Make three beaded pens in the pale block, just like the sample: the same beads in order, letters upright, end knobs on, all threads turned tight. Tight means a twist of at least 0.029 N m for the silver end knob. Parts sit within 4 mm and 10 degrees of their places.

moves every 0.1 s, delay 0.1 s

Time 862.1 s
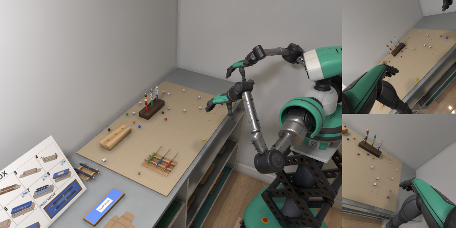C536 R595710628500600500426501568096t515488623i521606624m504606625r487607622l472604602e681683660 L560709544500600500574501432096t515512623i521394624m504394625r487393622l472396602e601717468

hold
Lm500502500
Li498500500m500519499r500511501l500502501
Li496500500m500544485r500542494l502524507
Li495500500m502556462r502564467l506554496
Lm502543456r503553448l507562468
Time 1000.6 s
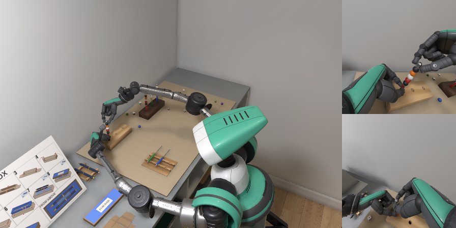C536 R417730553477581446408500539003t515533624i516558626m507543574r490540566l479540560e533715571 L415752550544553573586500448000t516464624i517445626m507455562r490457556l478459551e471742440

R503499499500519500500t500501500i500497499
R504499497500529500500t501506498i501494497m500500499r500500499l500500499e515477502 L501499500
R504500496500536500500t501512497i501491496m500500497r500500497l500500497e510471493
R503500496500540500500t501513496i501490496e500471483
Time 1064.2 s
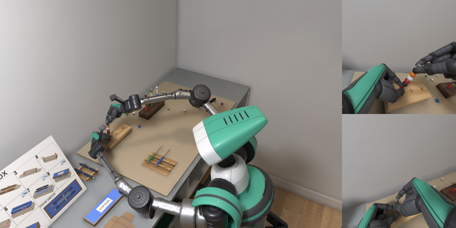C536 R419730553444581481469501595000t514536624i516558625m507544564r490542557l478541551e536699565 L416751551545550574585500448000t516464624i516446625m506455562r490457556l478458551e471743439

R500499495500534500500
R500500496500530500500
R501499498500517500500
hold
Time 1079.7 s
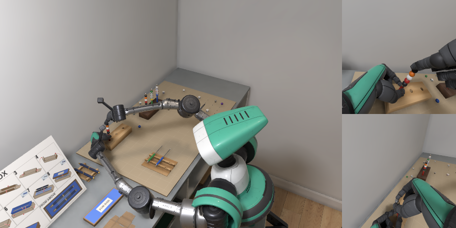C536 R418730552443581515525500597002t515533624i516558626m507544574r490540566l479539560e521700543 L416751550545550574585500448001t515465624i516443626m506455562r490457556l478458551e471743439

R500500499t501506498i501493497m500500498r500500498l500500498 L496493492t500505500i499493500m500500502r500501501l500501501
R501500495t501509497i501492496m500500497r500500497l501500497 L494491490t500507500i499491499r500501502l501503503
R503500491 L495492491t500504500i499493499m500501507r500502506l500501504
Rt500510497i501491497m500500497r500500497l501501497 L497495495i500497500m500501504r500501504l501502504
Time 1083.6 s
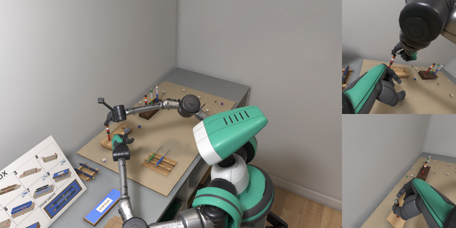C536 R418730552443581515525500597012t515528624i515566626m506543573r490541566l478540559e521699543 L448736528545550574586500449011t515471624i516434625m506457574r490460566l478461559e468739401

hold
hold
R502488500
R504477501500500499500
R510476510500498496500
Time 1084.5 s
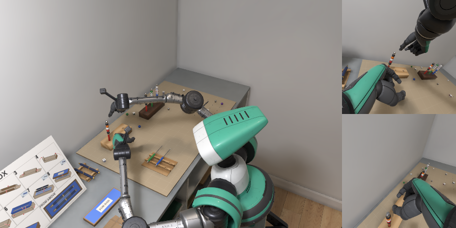C536 R425721560451586513518496598012t515528624i515566626m506543574r490540566l479539560e526696548 L449735529545550574586500448011t515471624i516434625m506457574r490460566l478461559e468739401

R526489543501490486500e521494522
R526489543502490486500e519497520
R526490543502490486500e516498517
R526490543502490486500
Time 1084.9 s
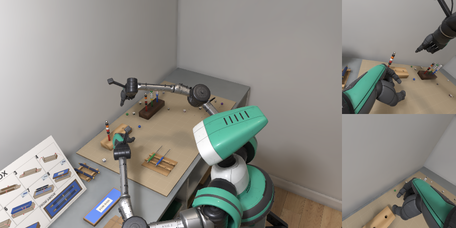C536 R437716579468594509502492600012t515528624i515566626m506543574r490540566l479539560e535694558 L449735529545550574586500448011t515471624i516434625m506457574r490460566l478461559e468739401

R526490543502491486500
R526490542503491486500
R525491540503491486500
R522492535502492488500
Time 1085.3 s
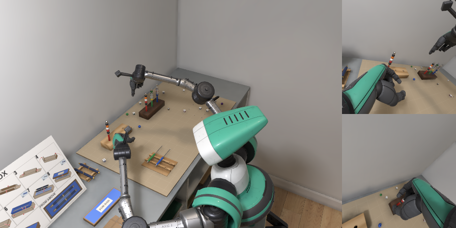C536 R449712598487599508486490598012t515528624i515566626m506543574r490540566l479539560e540694564 L449735529545550574586500448011t515471624i516434625m506457574r490460566l478461559e468739401

R518493530501493490500
R513494522501495492500
R509496515501497495500
R505498508501498497500e502498498
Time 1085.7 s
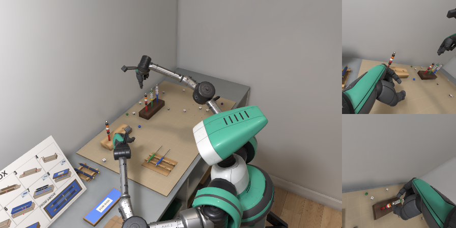C536 R457709611502600509474492596012t515528624i515566626m506543574r490540566l479539560e541695566 L449735529545550574586500448011t515471624i516434625m506457574r490460566l478461559e468739401

R502499503501499499500
hold
hold
hold
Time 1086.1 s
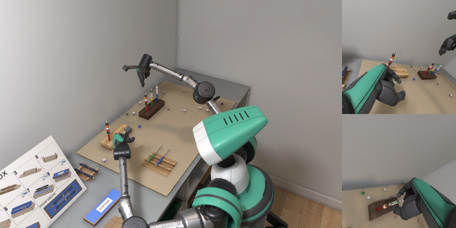C536 R459709613504599510472491596012t515528624i515566626m506543574r490540566l479539560e541694565 L449735529545550574586500448011t515471624i516434625m506457574r490460566l478461559e468739401

B498494503
B495483507
B492471512
B489462515
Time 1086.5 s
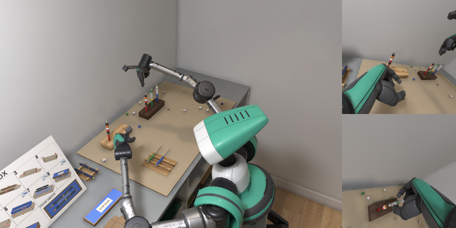C536 R459709615505599511471491595012t515528624i515566626m506543574r490540566l479539560e542694568 L450736530544549575586500450011t515471624i516434625m506457574r490460566l478461559e471739403

L503499503 B487455518
B487453519
B487455519
B488459517
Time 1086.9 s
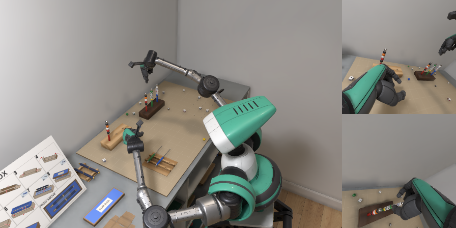C536 R463709625503599510466491594012t515528624i515566626m506543574r490540566l479539560e548694581 L459735540539550577589500454011t515471624i516434625m506457574r490460566l478461559e485739412

B491466514
R500499498 B494477509
B496489504
hold
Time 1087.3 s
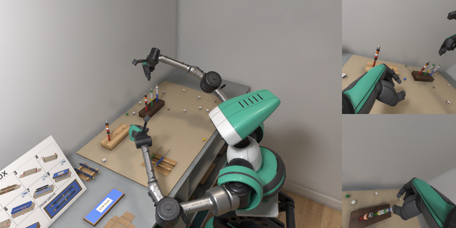C536 R466709632503599510462492592012t515528624i515566626m506543574r490540566l479539560e552694592 L465735547537550578591500458011t515471624i516434625m506457574r490460566l478461559e496739421

hold
hold
hold
L503501500496500502500
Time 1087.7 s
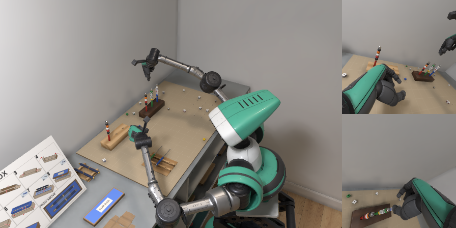C536 R465709631503599511462491592012t515528624i515566626m506543574r490540566l479539560e552694592 L464735546537550579591500458011t515471624i516434625m506457574r490460566l478461559e497739421

L504502497491500505500
L505503496487501507500
L507504496485501507500
L507504496484501508500
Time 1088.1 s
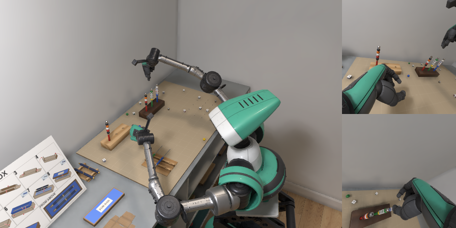C536 R465709631503599511462491592012t515528624i515566626m506543574r490540566l479539560e553694592 L466737544533563570590501457011t515471624i516434625m506457574r490460566l478461559e497735422

L507504496484501509500
L508505496484501509500
L508505496484501508500
L507505496483501508500e500480511
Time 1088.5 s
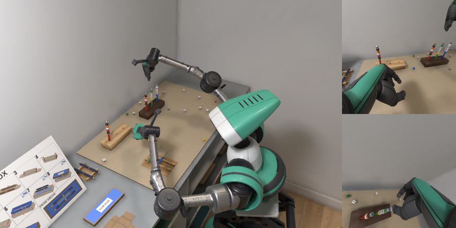C536 R465709631503599511462491592012t515528624i515566626m506543574r490540566l479539560e552694592 L469740542524581553590502456011t515471624i516434625m506457574r490460566l478461559e496729425

L508505496483501509500
L508505496483501509500
L508506497483501508500
L508506497484500508500
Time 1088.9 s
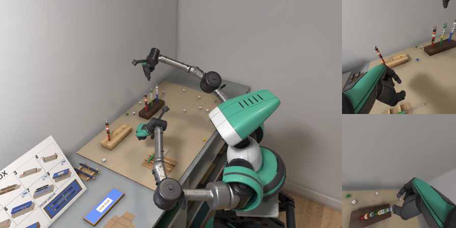C536 R465709631503599511462491592012t515528624i515566626m506543574r490540566l479539560e552694592 L471743539513594530589502454011t515471624i516434625m506457574r490460566l478461559e496721430

L508506496484500509500
L508506496483501509500
L508506497483501508500e503484518
L508506497483501508500e503484518
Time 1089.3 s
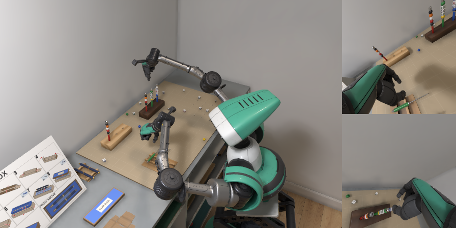C536 R465709631503599511462491592012t515528624i515566626m506543574r490540566l479539560e552694592 L474746537501600506588502453011t515471624i516434625m506457574r490460566l478461559e497715436

L508507496484501509500e505484518
L507507496484501509500e505486519
L507507496483501508500
L508508497483501508500
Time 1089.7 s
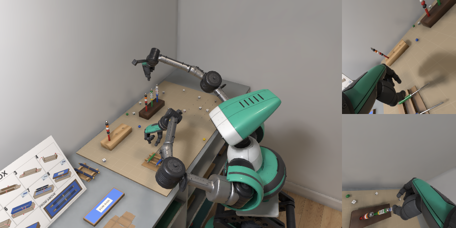C536 R465709631503599511462491592012t515528624i515566626m506543574r490540566l479539560e553694592 L477749534488597481588502452011t515471624i516434625m506457574r490460566l478461559e499708444

L508508497484501509500
L508507496484501509500
L507507496484501508500
L506507497486501507500
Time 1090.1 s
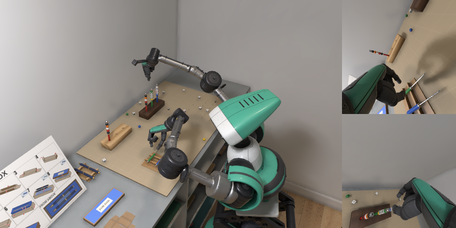C536 R465709631503599511462491592012t515528624i515566626m506543574r490540566l479539560e553694592 L480752532475588459587501450011t515471624i516434625m506457574r490460566l478461559e501705453

L506506497489500506500
L505504498491500504500
L503503498494500503500
L501501499497500502500
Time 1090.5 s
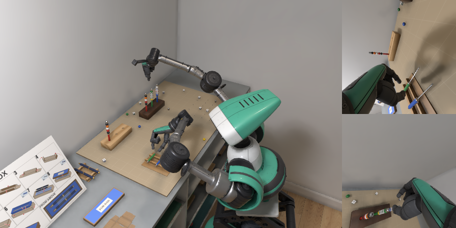C536 R465709631503599511462491592012t515528624i515566626m506543574r490540566l479539560e553694592 L482754530469578445587500450011t515471624i516434625m506457574r490460566l478461559e503703460

L501500500
hold
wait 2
L494505496e500499497
L487511492
